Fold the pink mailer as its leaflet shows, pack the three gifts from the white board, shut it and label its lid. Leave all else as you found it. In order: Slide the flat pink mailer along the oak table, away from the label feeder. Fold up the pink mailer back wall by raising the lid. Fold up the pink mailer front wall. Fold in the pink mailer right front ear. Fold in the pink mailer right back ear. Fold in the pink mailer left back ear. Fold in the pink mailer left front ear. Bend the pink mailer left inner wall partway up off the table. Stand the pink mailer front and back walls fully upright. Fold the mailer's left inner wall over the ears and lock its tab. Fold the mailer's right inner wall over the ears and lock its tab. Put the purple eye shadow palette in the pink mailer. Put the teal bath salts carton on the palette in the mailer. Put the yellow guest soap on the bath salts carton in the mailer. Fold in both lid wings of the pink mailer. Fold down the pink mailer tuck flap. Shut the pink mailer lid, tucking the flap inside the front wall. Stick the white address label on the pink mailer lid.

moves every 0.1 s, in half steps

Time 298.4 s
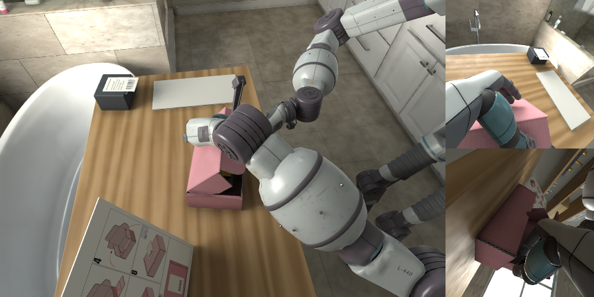C554 R501658380403507524475496403000t522544653i530561654m507564652e605649496 L493641365527571565595471492088t523498653i530389655m506389654e592639267

L494514500500500498500t495494501
L486532501498500492500t495494500
L484536501499498490500
L488524501498498494500t495493500
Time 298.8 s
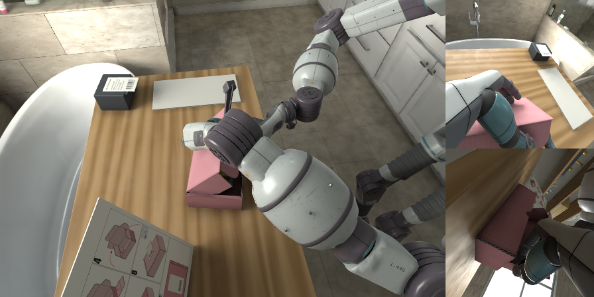C554 R501659380403507525475496403000t522544653i530561654m507564652e605649496 L491645366531569565593465493088t523498653i530389655m506389654e591639269

Lt494493500
L500506500t494492500
Lt494491500
Rt498515495i499492496m500496498 L500508500
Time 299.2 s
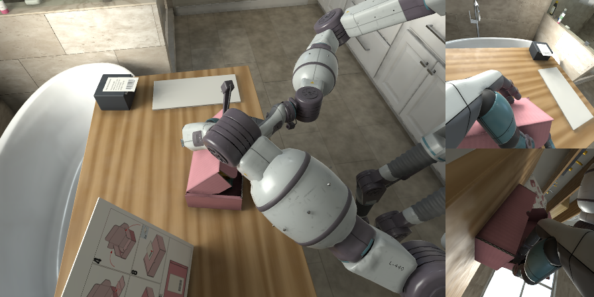C554 R501658380403506525475497403000t522544653i530561654m507564652e605649496 L491645366531569565593465493088t522497653i530389655m506388654e590639270

Rt499505499i500497499m500499500 L496512500t495491500
R508498498t500499500i500501500m500501500 L494516500500498500500t495491500
R538498496 L494516500
R570498498t500499500i500501500 Lt495488501
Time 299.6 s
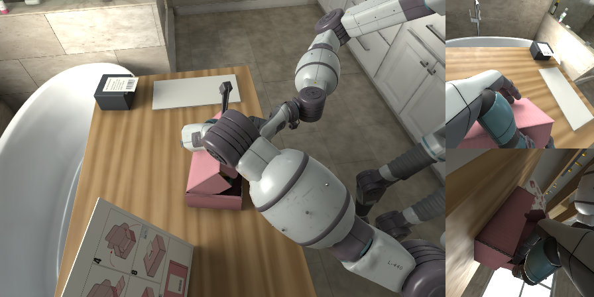C554 R505658379403506525475497403002t522542653i530563654m507565652e606650496 L490646366531569566593464493091t521500653i530389655m506388654e590639270

R583500513m500501500 Lt495486501
R572498534t500497500i500503500m500503500e544486544 Lt499490501i500501500m500501500
R545498563t500494500i500509500m500509501e542462564 Lt501490501i500504500m499503500
R524496581t500491500i500517501m499513502e542444574 L498510500500500502500t501487500i500507500m499505500
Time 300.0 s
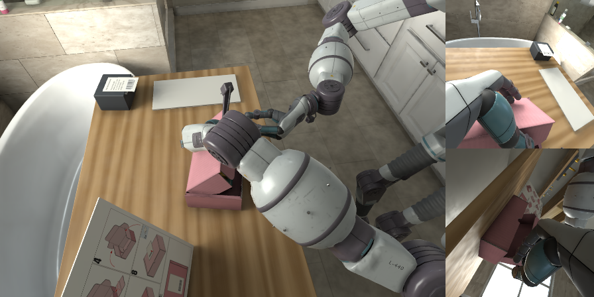C554 R518657387403507524475496403011t522538653i530568654m507571652e614647505 L490646366530569566593465493086t521497653i530392655m507389654e590639270

R513496595i500515501m499512502e546434579 L504518500499500514500e521514483
R511494589t499497500e544434573 L512528499501500526500t500489500i500502500m499503500
R509496557t499500500m500504501 L518536499502500534500t500495500i500498500m499501500
R503498522t499502500 L516538499502500532500t500498501i500496500m499499501
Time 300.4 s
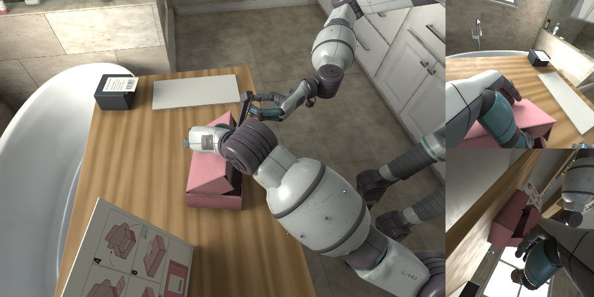C554 R521656402403507524476496403027t521534653i530580655m506581654e622635518 L492650366517573566598484493080t522493653i530394655m507391654e597644266

Ri500501500 L508532498503500520500t499499501i500496500
Rt500501500 Lt499499501i500497500m499499501
L498514502t499497500i500497500
Lt498493500i500499500m499500500
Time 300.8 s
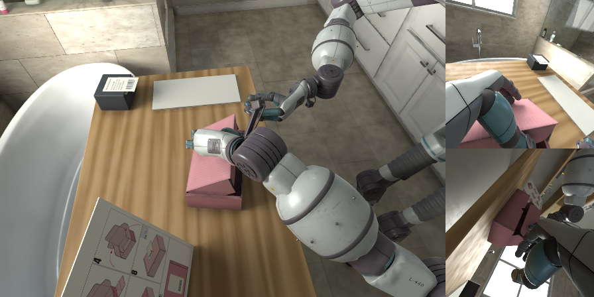C554 R520656402403506525475496403026t521535653i530581655m506581655e623635518 L493652365512574567599490493089t523500653i530390655m507389654e602648264

Lt499488500i500503500m499502500
Lt499487501i500504500
Lt499487501i500504500m499504500
R496502500 Li500503500
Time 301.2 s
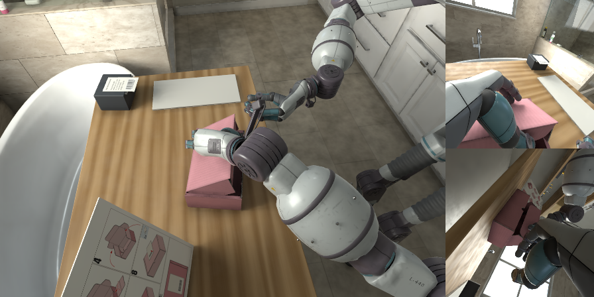C554 R520656402403506525475496403026t521535653i530581655m506581655e622635518 L493652365512574567599491493084t523496653i530394655m507388654e602648264

R494502502 Lt499492500i500499500m499503500
Lt498495500i500498500
Lt498497500i500496500m499502500
R498502500 Lt498498500i500497500
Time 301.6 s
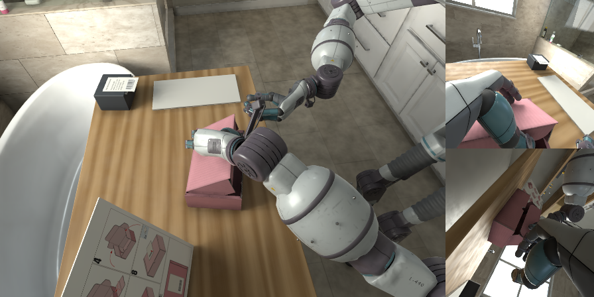C554 R520656402403506525475496403026t521535653i530581655m506581655e622635518 L493652365512574567599490493086t523497653i530392655m507388654e602648264

Li500497500
Lt499497501m499501501
hold
Lt499495501
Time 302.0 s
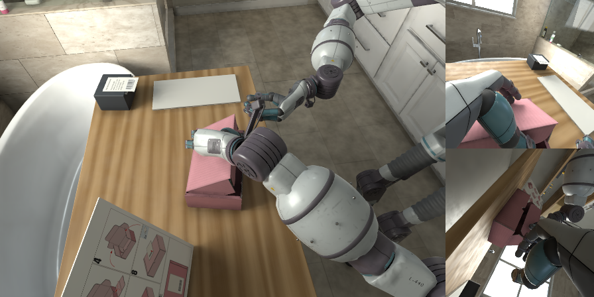C554 R520656402403506525475496403026t521535653i530581655m506581655e622635518 L493652365512574567599490493090t522500653i530390655m507388654e602648264

Lt499490501i500503500m499503500
Lt500483501i500507500m499505500
L498510502500500500500t500476500i500511500m499508500
L504516500499500510500t500476500i500510500
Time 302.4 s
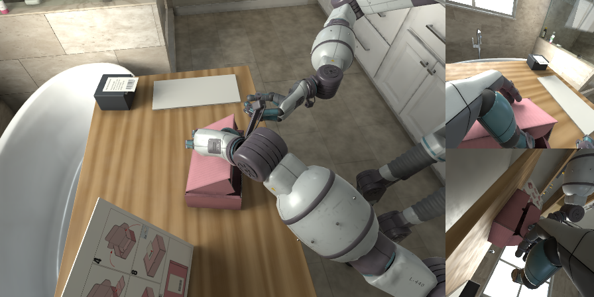C554 R520656402403506525475496403026t521535653i530581655m506581655e622635518 L493652366511574567599492493078t523492654i530398655m507387655e602648264

L510524499501502518500t499485500i500504500
L514530499503502524500t497496500i500498500m499507500
L512534499503502524500t498499500i500494500m499506500
L512536499503500524500t498502500i500493500m499505500
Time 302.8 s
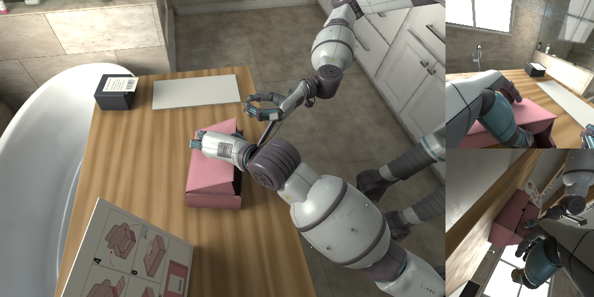C554 R520656402403507525475496403026t521535653i530581655m506581655e622635518 L495656365497574567599511492076t523489654i530397655m507387655e610654262

L512534501503500522500t498502500
L508526500501500514500t498502500i500496500m498504500
Li500497500
Lt499500500
